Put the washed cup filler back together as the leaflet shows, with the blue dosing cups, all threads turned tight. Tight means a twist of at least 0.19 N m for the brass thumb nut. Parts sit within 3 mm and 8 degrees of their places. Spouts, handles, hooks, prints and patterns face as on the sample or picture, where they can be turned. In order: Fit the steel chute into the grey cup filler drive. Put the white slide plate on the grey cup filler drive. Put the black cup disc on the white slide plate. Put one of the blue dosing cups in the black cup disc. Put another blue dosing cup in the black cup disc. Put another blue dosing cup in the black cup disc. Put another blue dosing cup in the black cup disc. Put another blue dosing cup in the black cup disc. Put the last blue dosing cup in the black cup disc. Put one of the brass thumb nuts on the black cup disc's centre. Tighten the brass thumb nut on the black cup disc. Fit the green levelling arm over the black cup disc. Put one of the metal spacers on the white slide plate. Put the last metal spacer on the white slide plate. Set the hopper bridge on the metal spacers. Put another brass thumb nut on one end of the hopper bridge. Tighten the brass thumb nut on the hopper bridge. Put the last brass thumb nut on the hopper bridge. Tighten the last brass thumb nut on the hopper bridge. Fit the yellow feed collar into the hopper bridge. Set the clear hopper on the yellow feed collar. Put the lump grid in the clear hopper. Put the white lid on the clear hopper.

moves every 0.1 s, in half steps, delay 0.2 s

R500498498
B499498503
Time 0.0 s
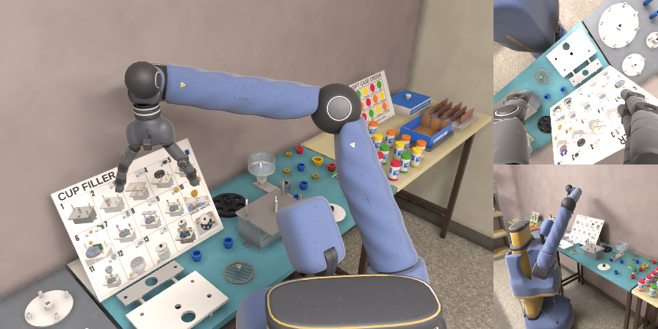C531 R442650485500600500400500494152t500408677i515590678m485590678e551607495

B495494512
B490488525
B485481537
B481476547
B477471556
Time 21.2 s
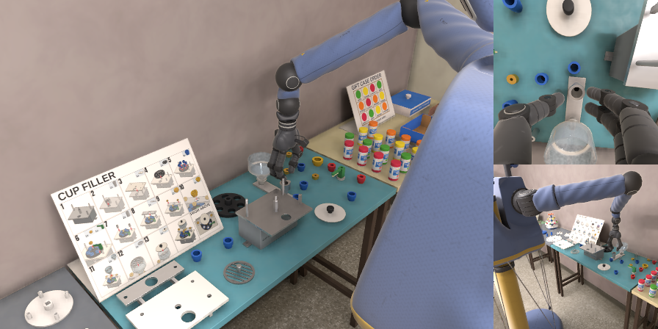C531 R532711591500600500431500428039t500468676i515530678m485529678e626570589

R498534498e496546504
R500530498500500500500
R500524496
R500518496
R500508496
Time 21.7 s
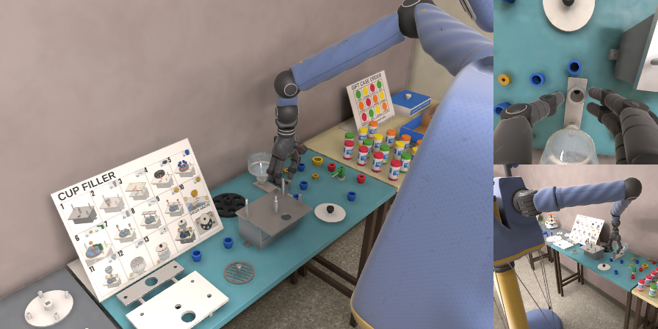C531 R531719592500600500431500427041t500468677i515531678m485531678e625578590

hold
hold
Rt500505500i500495500m500495500
Rt500506500i500494500m500494500
Rt500506500i500494500m500494500
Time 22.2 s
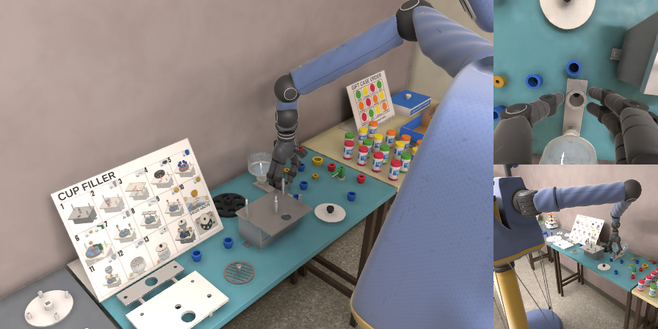C531 R531721591500600500431500427039t500469677i515530678m485530678e625579590

Rt500506500i500494500m500494500
Rt500501500i500499500m500494500
Rt500504499i500497499m500497499
Rt500511496i500492497m500493497
Rt500515494i500489496m500492496
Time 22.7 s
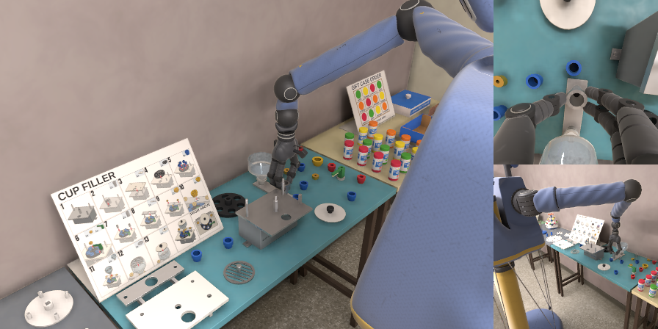C531 R531721591500600500431500427029t500473678i515526679m485524679e625579590

Rt500514495i500490497m500491497
Ri500489497
Rm500490497
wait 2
R500480498
R500462498
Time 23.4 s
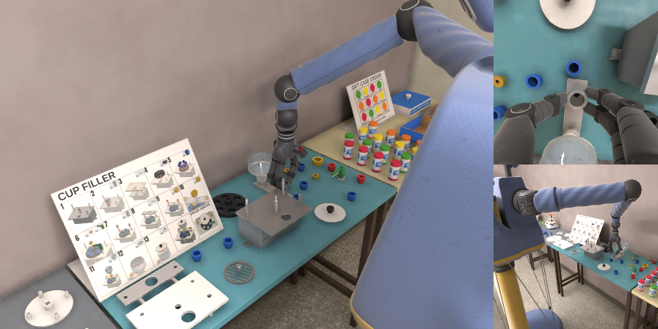C531 R531721591500600500431500427027t500475676i515525678m485524678e625579590

R500452496
R502444496t500514495
R501426494t500515495i500487496m500488497e512464497
R499408492t500517494i500486495m500487496e512454495
R498400480t500518494i500485495e517454494
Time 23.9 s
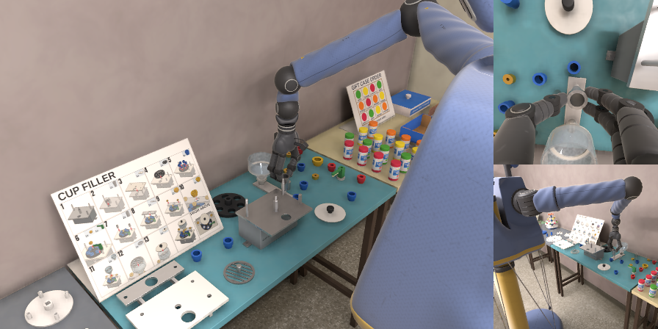C531 R531710591500600500431500427027t500475676i515525678m485524678e628572590

R499402468e513454493
R497408450498500498500e505454491
R495416434
R493434418498500498500
R492454406
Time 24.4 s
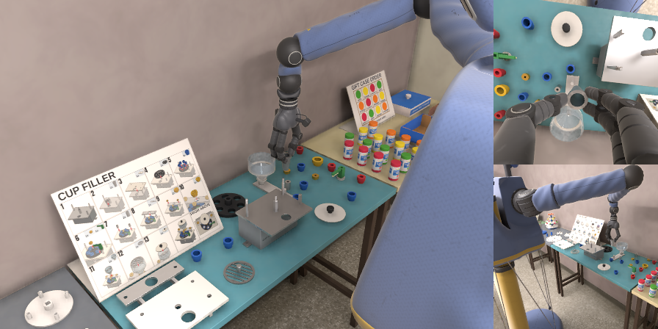C531 R531685583499600500431500427026t500476676i515525678m485523678e632559588

R493474396e475488497
R492488392e470492497
R492500392e464498498
R493512394496500500500e460508498
R493528400
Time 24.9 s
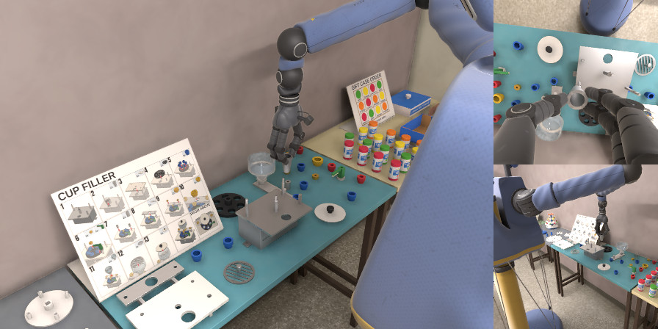C531 R529676557500600500431500427026t500476676i515525678m485523678e625555586

R496544406
R496560426
R496568448498500500500e458548502
R499558472e478540504
R501538488498500500500e494530505
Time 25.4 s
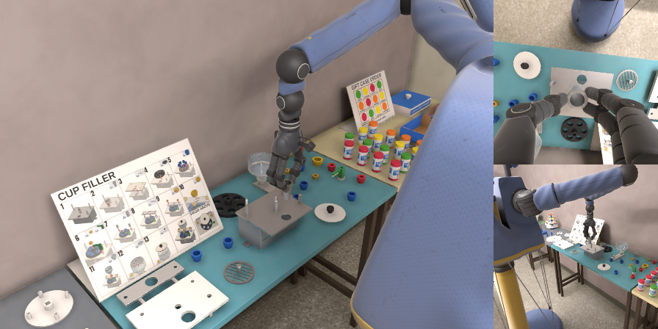C531 R528689533500600499431499427026t500476676i515525678m485523678e611563587

R501518494
hold
hold
R500510498
R500524498
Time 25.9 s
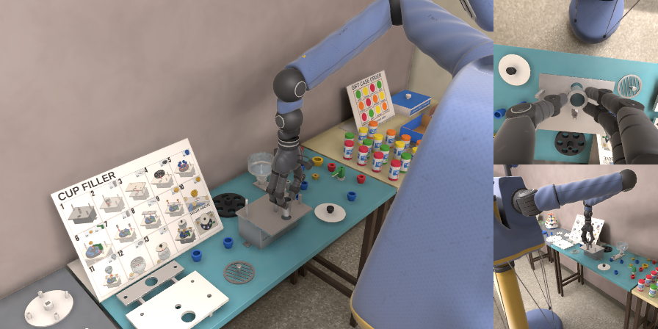C531 R528696531500600497431498428026t500476676i515525678m485523678e609566587

R500530498502500500500
R500530496
R500526496
R500522496
hold
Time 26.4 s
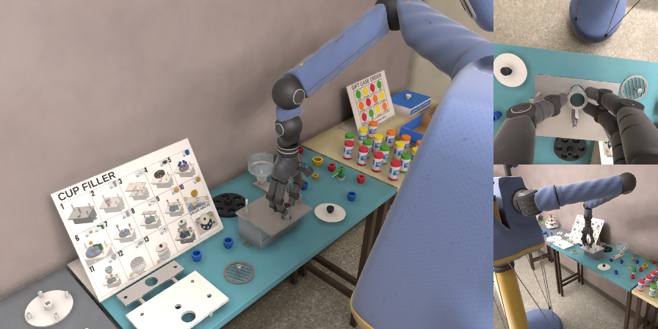C531 R528704531501600498431499428026t500476676i515525678m485523678e607572587

R500500498
hold
R502498496
hold
hold
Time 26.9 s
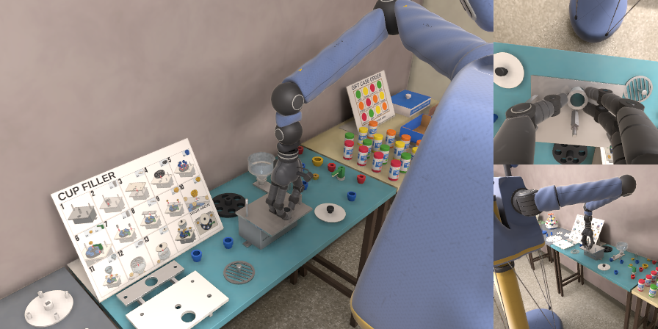C531 R528706531500600498431499428026t500476676i515525678m485523678e607574588

hold
R500498498
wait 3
R500498498
R500502496
R500506496e496502498
R500508496
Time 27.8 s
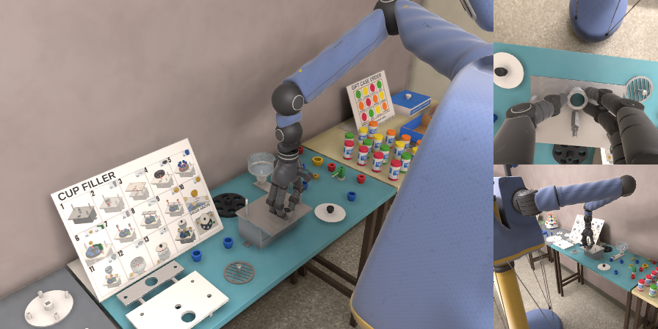C531 R528707531500600498431499428026t500476676i515525678m485523678e607574588

R500506498
R502506498
R502506498
R500496498
hold
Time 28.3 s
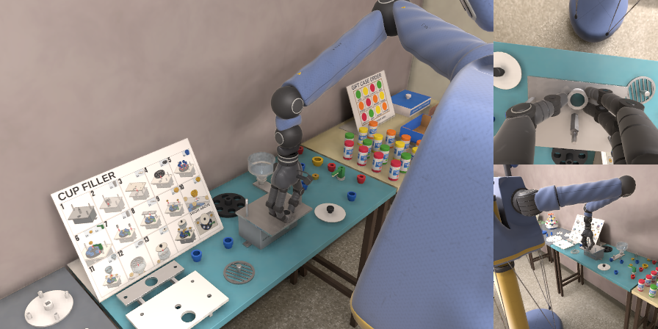C531 R528709531500600498431499427026t500476676i515525678m485523678e606575587

hold
R502498496
hold
hold
Rt500511496i500490497m500491497
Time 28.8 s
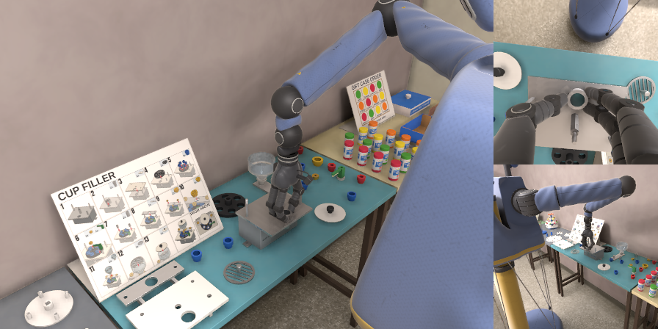C531 R528709531500600498431499428026t500476676i515525678m485523678e606575588

Rt500503499i500498499m500498499
Rt500499500i500501500m500501500
Rt500498500i500502500m500502500
Rt500497500i500503500m500503500
Rt500494500i500505500m500505500
Rt500493500m500506500
Ri500502500m500504500
Rt500498500
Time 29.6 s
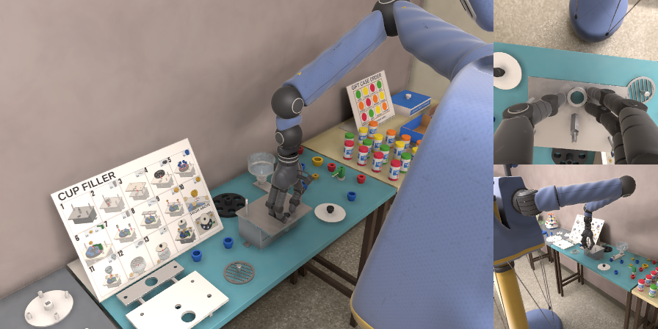C531 R528709531500600498431499428039t500469677i515531678m485529678e606575588

R500498498502500500500
Rt500501500
hold
hold
R502478498t500494500i500506500m500507500
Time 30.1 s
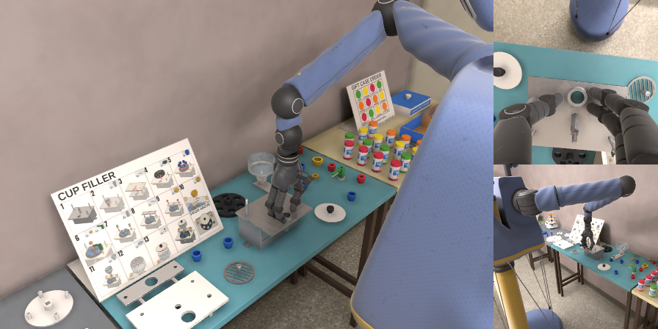C531 R528709531500600499431499428041t500467677i515531678m485531678e606574587

R508458497t500486500i500514500m500517500
R538458496500498500500t500478500i500522500m500523500
R563468489500494500500t500475500i500526500m500525500
R543480465500482500500t500473500i500527500m500525500e518488500
R498492440500470500500t500474500i500527500m500526500e459492492
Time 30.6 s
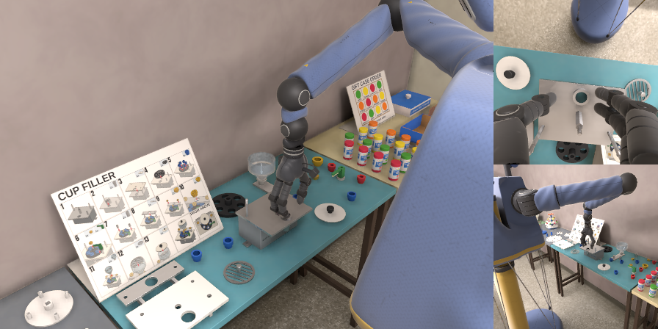C531 R536701530500600499433499426084t500446677i515552679m485553679e615570588

R452498429500466498500t500473500i500522500m500524500e412498483
R426500427500466498500t500485501i500519499m500516500e395500477
R418498432500466500500t500491500m500510499e392500469
R419496434500466500500t500495499e398500467
R421496438500466500500e404502464
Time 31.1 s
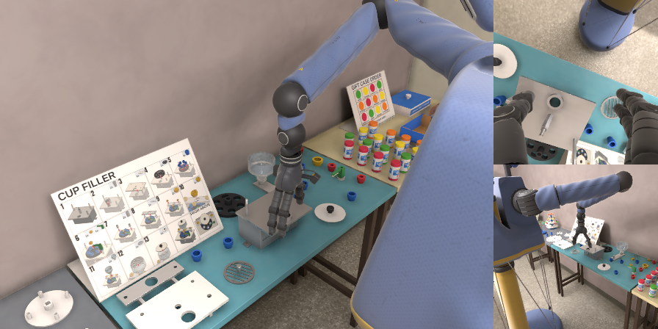C531 R523701513501600499458500409150t500413678i515587678m485585679e591568583

R419498436500466502500t500499499e407504462
R415496437500466502500m500501500e407502456
R417498437500466500500e411502453
R417498437498466502500e416500449
R417498439498466502500
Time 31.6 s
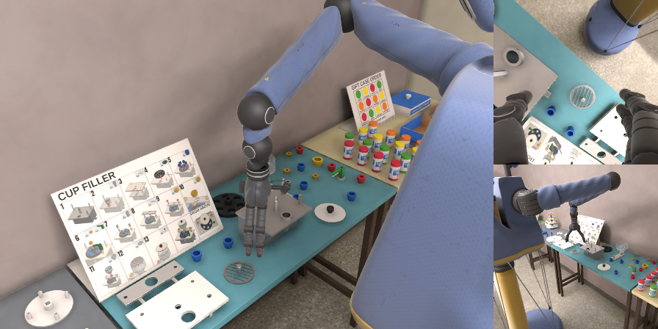C531 R501701496501600500490500400152t500411676i515588678m485588678e562568570

R417496437500466502500
R417498437500466502500
R417500437500466502500e427502439
R417504439500466502500e429500435
R417508439500466502500e430506433
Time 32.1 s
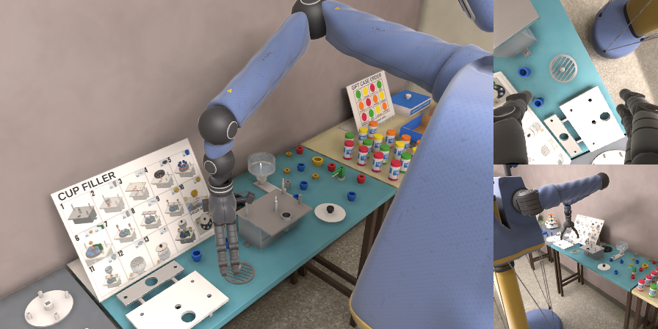C531 R478701480501600499523499403152t500411676i515588678m485588678e540568553

R421516438500466502500e434512433
R423530442500466502500e436522430
R430544447500466502500e440534432
R443560458500468502500e452542445
R463568470500472504500e463546456
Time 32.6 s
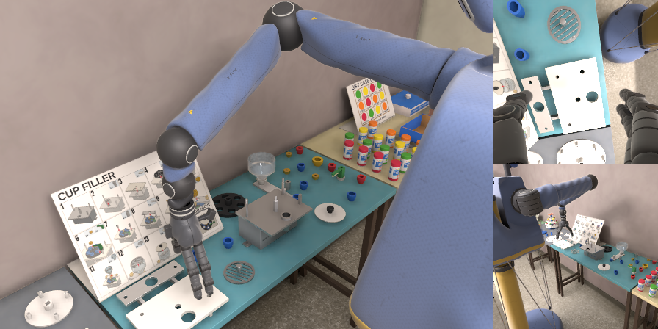C531 R456708464501600500554499416152t500411676i515588678m485588678e521571533

R480560484500478504500e479538476
R495540494500486502500e491528491
R500518500500494502500e498512498
R502504500500498502500e500504500
Re502502504
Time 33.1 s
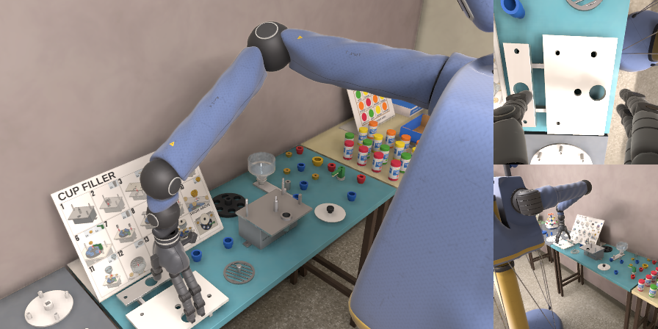C531 R450721460500600500568500427152t500411676i515588678m485588678e515579526

hold
R502498498
hold
hold
R502498500
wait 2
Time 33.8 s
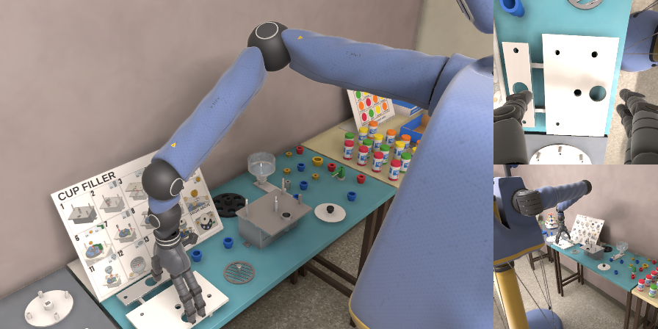C531 R450721460500600500568500427152t500411676i515588678m485588678e515579526

hold
R501514494t500503501i500498501m500498501
R503530490500498500500t500506502i500496501m500496501
R503536492t500502500i500499500m500499500
R501532494t500499499
R502524496t500497499
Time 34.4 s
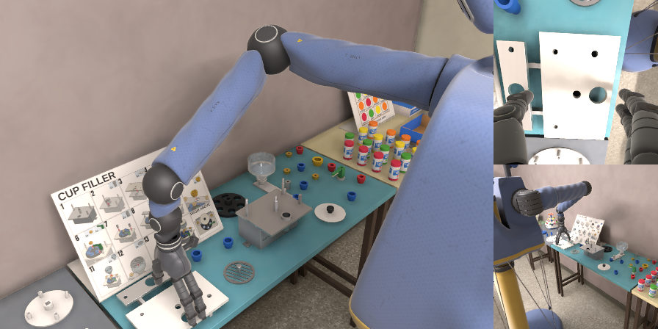C531 R451726459500600500569500427149t500414678i515586679m485585679e514583525

R502518498
hold
hold
R500498500t500505500i500497500m500497500
Rt500506500i500496500m500496500
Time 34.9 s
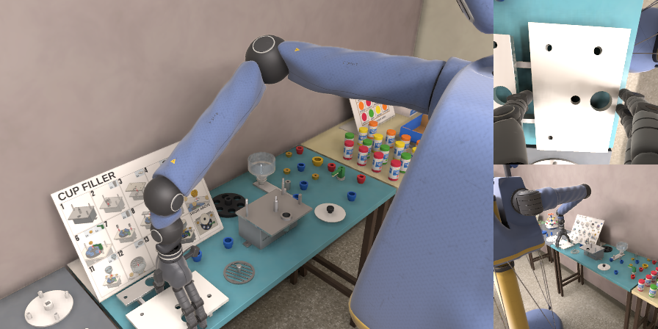C531 R451731459500600500569500427152t500412677i515586678m485586678e514586525

Ri500496500m500496500
Rt500499500i500499500m500501500
Rt500508503i500494502m500494502
Rt500519505i500486504m500485504
Rt500528505i500479505m500478505
R502498498i500480504m500480504
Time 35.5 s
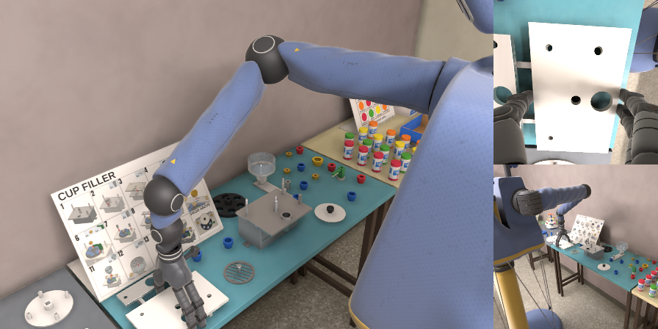C531 R451731459500600500569500427143t500417677i515583679m485583679e514586525

Rt500527504i500480504m500480504
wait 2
R502480498
R502458500
R502432502
R506412503e514442515
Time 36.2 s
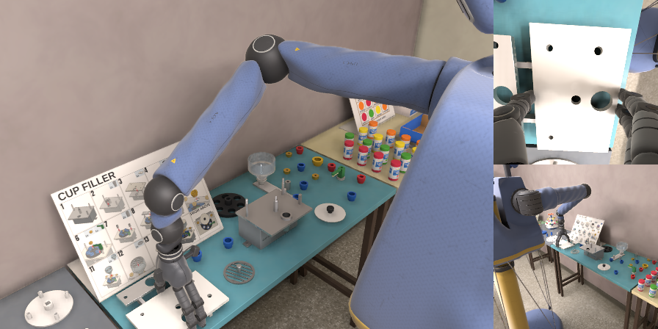C531 R451729459500600500569500427141t500418678i515582679m485582679e515584526

R515400510e523430524
R524398520e531428531
R535406528e540434540
R544414539e550442549
R558432550e559452558
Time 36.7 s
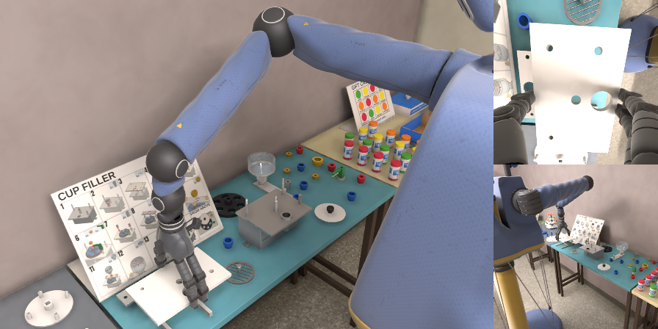C531 R455705462499600500569500427141t500418678i515582679m485582679e522565533

R568446555e565456561
R575462562e569466563
R577474564e573476565
R577488564e573486563
R579494566e577492562
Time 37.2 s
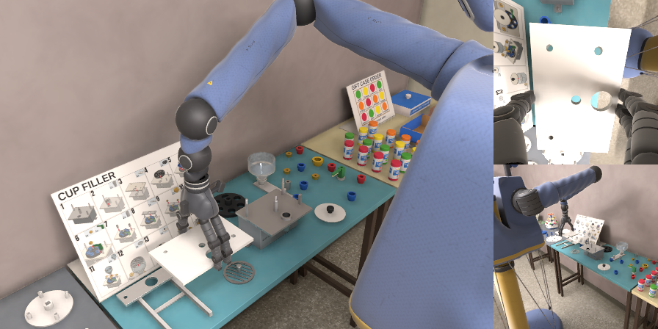C531 R472690478499600500569501427141t500418678i515582679m485582679e541554550

R579496566e579494560
R579498564e580494556
R577496564e584494553
R579496566e588498551
R579498566e592498549
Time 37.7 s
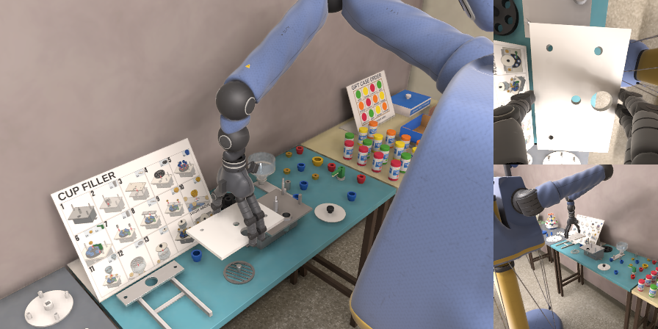C531 R494690497499600500569500427141t500418678i515582679m485582679e563551566

R577498564e593498544
R579498564e597500542
R577498564e601502539
R575502560500502498500e598502534
R568504555
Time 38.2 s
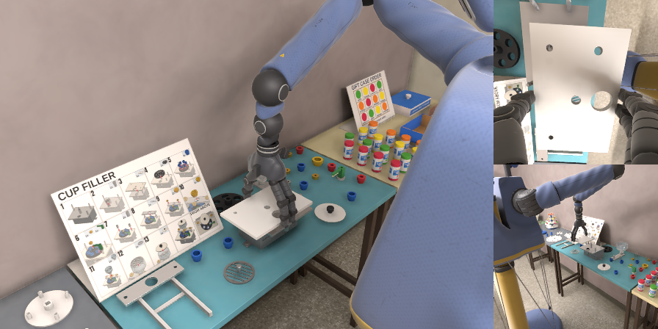C531 R516690515499600500569500427141t500418678i515582679m485582679e590550578

R548506539
R529506525
R513502511
R504498500
hold
